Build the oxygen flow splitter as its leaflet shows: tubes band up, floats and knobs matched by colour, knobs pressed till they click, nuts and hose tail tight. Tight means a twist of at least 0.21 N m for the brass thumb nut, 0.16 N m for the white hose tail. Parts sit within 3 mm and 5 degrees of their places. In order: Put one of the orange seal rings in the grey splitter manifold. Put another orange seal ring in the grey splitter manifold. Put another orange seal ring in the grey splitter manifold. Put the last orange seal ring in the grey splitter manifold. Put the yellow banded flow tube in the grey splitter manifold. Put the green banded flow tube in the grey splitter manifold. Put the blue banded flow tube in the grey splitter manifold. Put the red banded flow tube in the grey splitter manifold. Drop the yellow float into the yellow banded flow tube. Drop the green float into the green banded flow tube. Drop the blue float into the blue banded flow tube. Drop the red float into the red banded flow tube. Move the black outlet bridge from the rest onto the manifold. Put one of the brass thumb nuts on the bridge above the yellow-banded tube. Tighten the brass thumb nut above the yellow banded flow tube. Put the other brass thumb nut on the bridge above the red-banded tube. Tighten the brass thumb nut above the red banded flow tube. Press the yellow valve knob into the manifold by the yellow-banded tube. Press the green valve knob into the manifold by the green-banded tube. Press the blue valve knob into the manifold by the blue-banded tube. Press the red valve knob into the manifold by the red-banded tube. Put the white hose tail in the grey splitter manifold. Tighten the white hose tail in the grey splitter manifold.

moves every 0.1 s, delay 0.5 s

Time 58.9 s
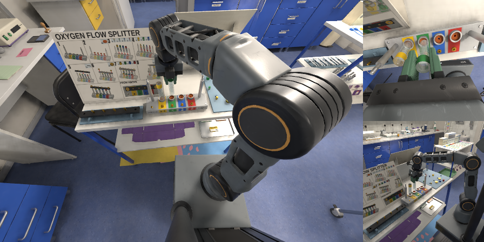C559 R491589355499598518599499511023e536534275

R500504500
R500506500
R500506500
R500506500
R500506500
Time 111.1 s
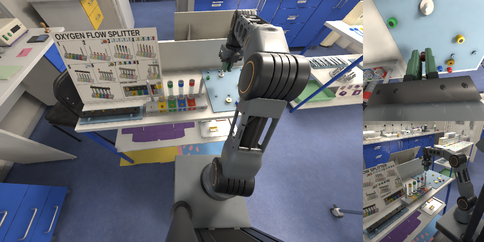C559 R556595385500600500599500511010e546542300

R457484471
R456492470
R459502472
R465511476
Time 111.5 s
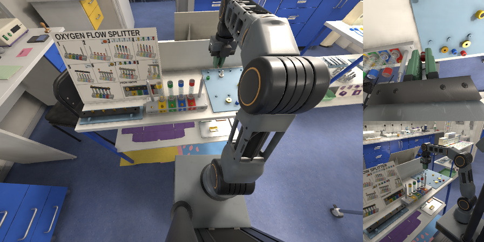C559 R539583373500600501599500511010e542537288

R476514484
R486513491
R494508497
hold
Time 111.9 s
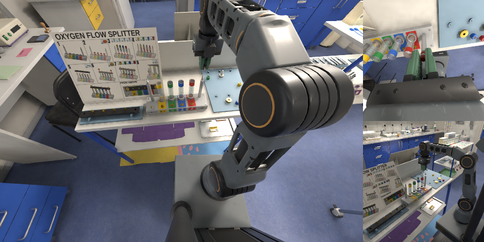C559 R523578363500600501599500511010e540535281

hold
hold
R501506500
R501511499
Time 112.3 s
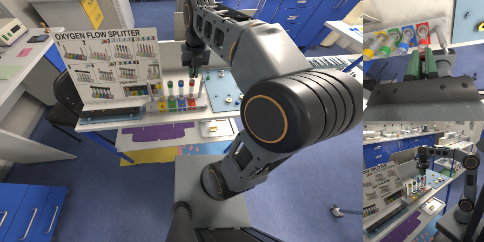C559 R514584357500600500599500511010e539534276

R500511499
R500508500
R500507501
R500506500
R500504500
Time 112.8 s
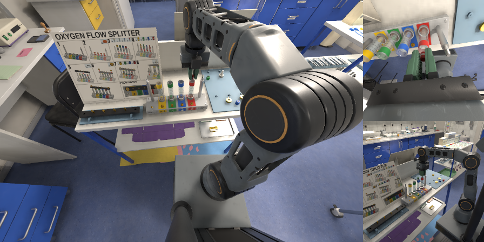C559 R514585356500600500599500511010e539534276

hold
hold
hold
R500500500500500500508
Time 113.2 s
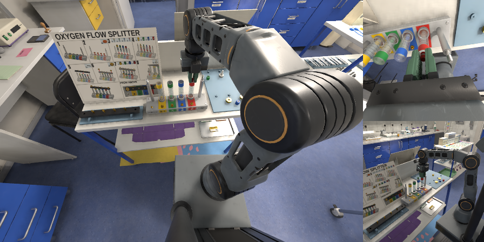C559 R514589356500600500599500511010e539534275

hold
hold
hold
hold
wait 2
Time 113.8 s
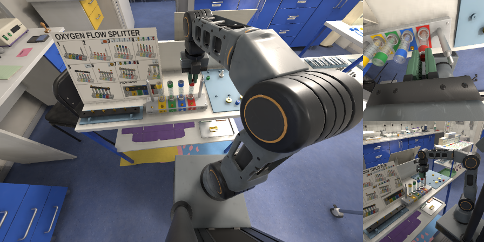C559 R514590357500600500599500511011e539534276

R497494499500497500500
R492487498500493500530
R478483494500487500500
R465482491500482500500
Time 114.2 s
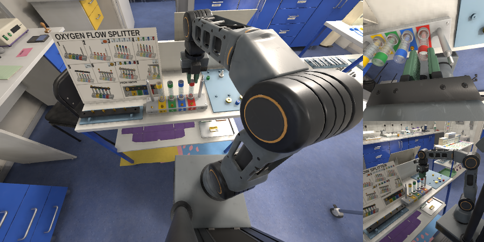C559 R514590357500600500599500511018e539534276

R456483489500479500500
R452485489500478500500
R450486488500478500500
R449488488500478500500
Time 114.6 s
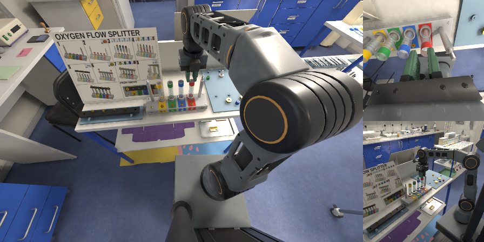C559 R510585355500600500598500521022e539534276

R449491488500477500500
R449496488500477500500
R449502487499477501500
R449507487499477501500
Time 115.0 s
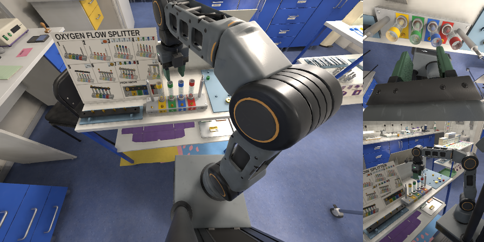C559 R492579351500600500588500547048e536535277

R450513488500477501500
R452517489500477501500
R453521489500477500500
R454525489500478500500
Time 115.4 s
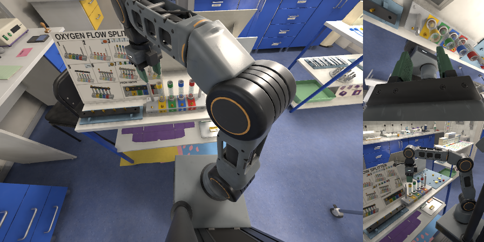C559 R471576346501600501568499573048e527537282

R455527489500479501500
R456527490500479501500
R460529491500480501500
R464530492500483500500
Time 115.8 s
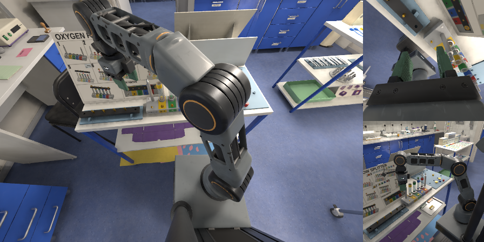C559 R450582341500600500540500592048e516542287

R472531494500486500500
R478531495500490501500
R488525497500494501500
R495518499
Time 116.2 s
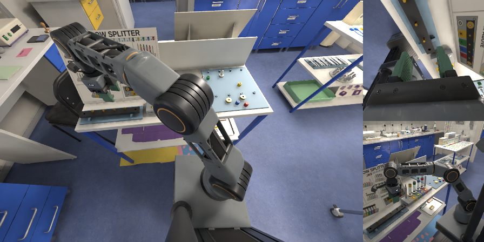C559 R429595336500600500505500600048e500552291

R498510500
hold
hold
hold
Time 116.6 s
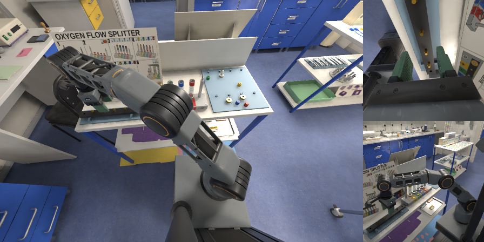C559 R419606334500600500490500600048e493557292

R500507501
R500515502
R500518502
R500515502501500500500
R500513501
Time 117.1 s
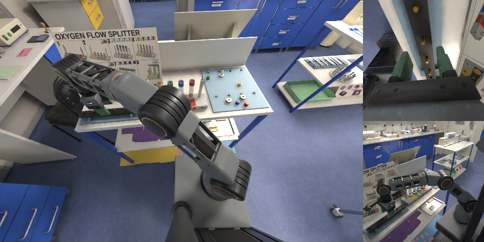C559 R419609334500600500489500599048e492559292

R500512500
hold
R500502500
hold
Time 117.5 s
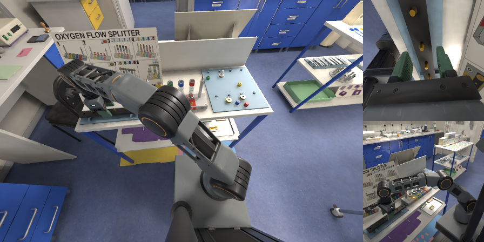C559 R419615335500600500489500599048e492559292

R500500500500500500473
hold
hold
hold
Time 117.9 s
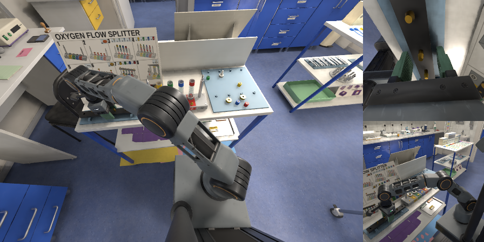C559 R418619335500600501489499599048e492559293

hold
hold
hold
hold
hold
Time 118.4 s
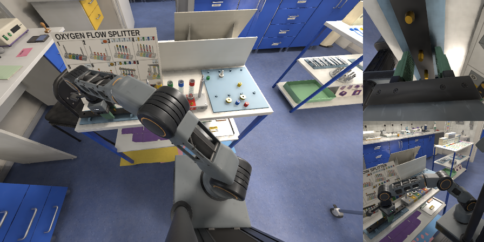C559 R418619335500600501489499599034e492560293

hold
R500491500
R501480500
R503466501
R506456502
R511450503
R516449504
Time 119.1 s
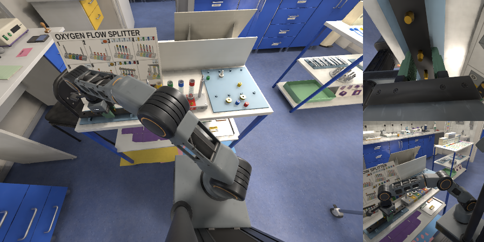C559 R418619335500600501489499599031e492559292

R523450506
R529454508
R536459510
R542465511
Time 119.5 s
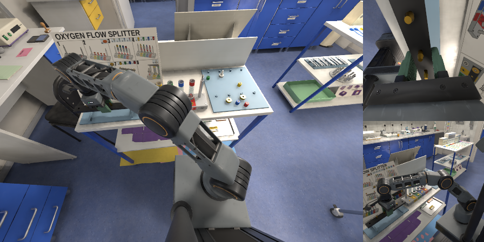C559 R420607335500600501489499599031e493558292

R547473512
R550481513
R552489514499500500500
R553495514
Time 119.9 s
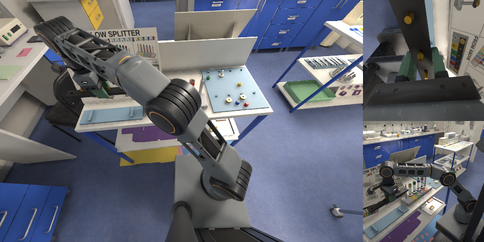C559 R429586338500600501489499599031e499553292

R554501514
R554504514
R554506514
R552506514
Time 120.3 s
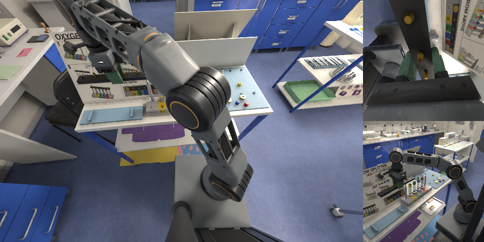C559 R451573343500600501489499599031e515542288

R548507513
R542509511
R530510508
R518509505
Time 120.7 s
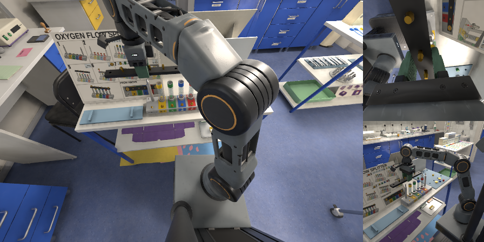C559 R474574349499600500489500599031e528537283

R507505503
hold
hold
hold
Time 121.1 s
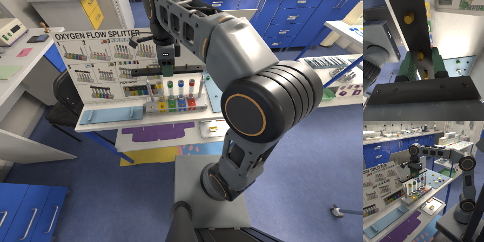C559 R491577353499600500489500599031e534535280

R500501500
R500503500
R500505500
R500505500501500500500
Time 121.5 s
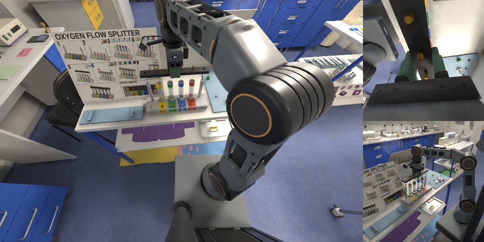C559 R496579355500600500489500599031e535535279

R500505500
R500504499
R500504500
R500505500
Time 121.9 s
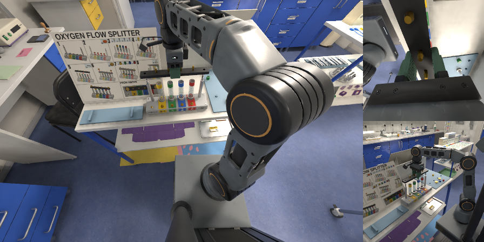C559 R496580355500600500489500599031e535535279

R500505500
R501505500
R501504500
R500505500
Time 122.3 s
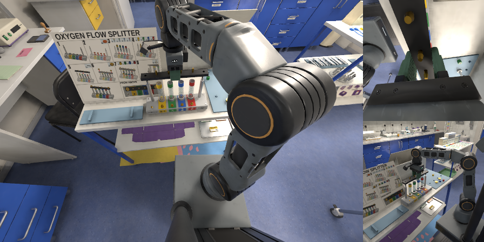C559 R496583355500600501489499599031e535535279

R500505500
R500505500
R500504500
R500505500
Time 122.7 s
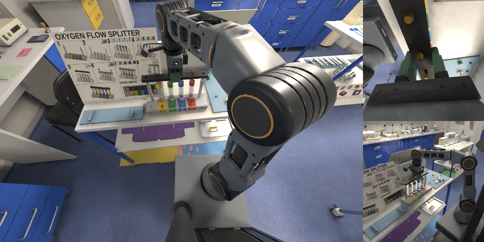C559 R496585355500600501489499599031e535535279

R500505500
R500505500
R500504500
R500504500
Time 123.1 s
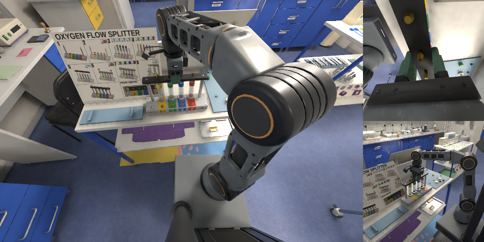C559 R496587355500600501489499599031e535535279

R500504500
hold
hold
R500500500
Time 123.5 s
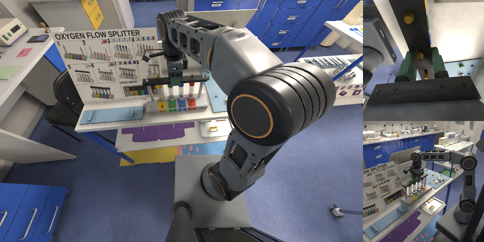C559 R496590355500600501489499599031e535535279

hold
hold
hold
R500500500500500500511
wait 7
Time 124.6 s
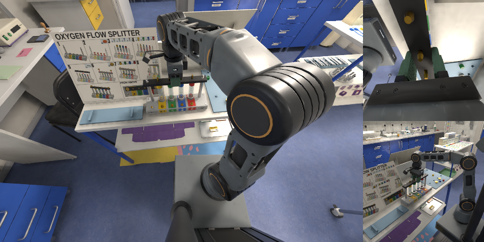C559 R496590355500600501489499599031e535535279

R500490500
R501480500
R503475500500501500500
R508476500500502500500
R523480500500504500500
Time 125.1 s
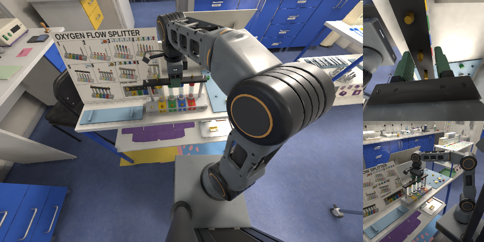C559 R496590355500600501489499599042e535535279

R539485500500506500500
R550491500500508500500
R554496500500509500500
R555504500500509500500
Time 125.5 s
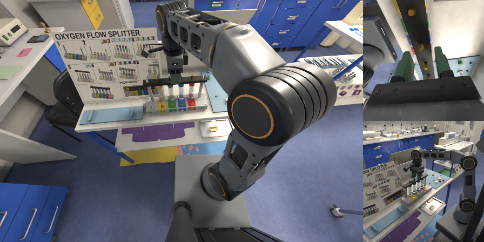C559 R497582355500600501490499600042e536535279

R554513500499509500500
R551523500499509499500
R548530500500508499500
R544535500500508499500
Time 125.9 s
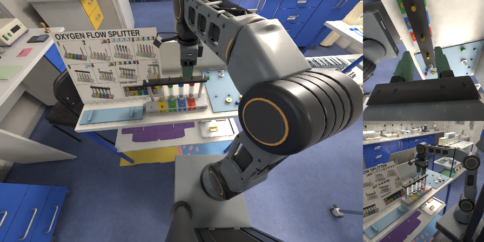C559 R511577355500600501498499600042e539534274

R540539500500508500500
R538542501500508500500
R537542500500508499500
R534539500500507499500
